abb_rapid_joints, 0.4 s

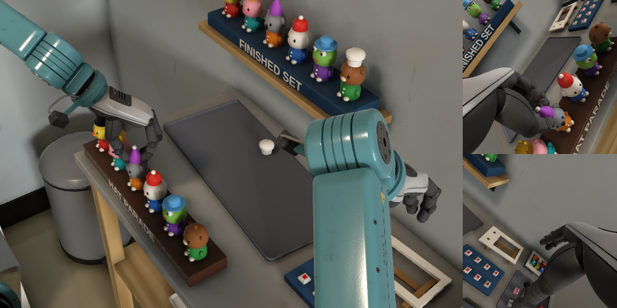R joints 95 54 -59 107 65 -91 46, 569 -274 250, 0 0 -100, 100 0 0, 96, tips 15 -12 123, 21 106 124, 4 106 125. L joints 111 62 -108 136 53 -58 61, 452 182 104, 0 0 -100, -91 42 0, 17, tips 15 -28 124, 24 -60 124, 6 -60 124. Torso joints 217. Base. Camera 120 -591 832, 43 61 -66, 82 -57 0
T_ROB_R: MoveAbsJ [94.6,54.3,-58.6,107.5,64.9,-90.9,46.0], vmax, fine, tool0;
T_ROB_R: g_MoveTo 96.0;
T_ROB_R: Set_thumb [15.0,-12.0,123.1];
T_ROB_R: Set_index [21.2,105.6,124.3];
T_ROB_R: Set_middle [4.0,106.3,125.3];
T_ROB_L: MoveAbsJ [110.7,62.2,-108.0,135.9,53.2,-57.8,60.6], vmax, fine, tool0;
T_ROB_L: g_MoveTo 16.7;
T_ROB_L: Set_thumb [15.3,-28.4,124.0];
T_ROB_L: Set_index [24.1,-60.3,124.4];
T_ROB_L: Set_middle [6.1,-59.7,124.4];
Set_torso [216.7];
Set_base [0.0,0.0,0.0];

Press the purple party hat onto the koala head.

T_ROB_R: MoveAbsJ [94.7,54.3,-58.6,107.5,64.9,-90.9,46.0], vmax, fine, tool0;
T_ROB_L: MoveAbsJ [110.7,62.1,-107.9,135.9,53.4,-57.9,60.6], vmax, fine, tool0;
T_ROB_L: g_MoveTo 25.5;
T_ROB_L: Set_thumb [15.2,-23.1,124.2];
T_ROB_L: Set_index [24.2,-66.1,124.5];
T_ROB_L: Set_middle [6.1,-65.9,124.4];
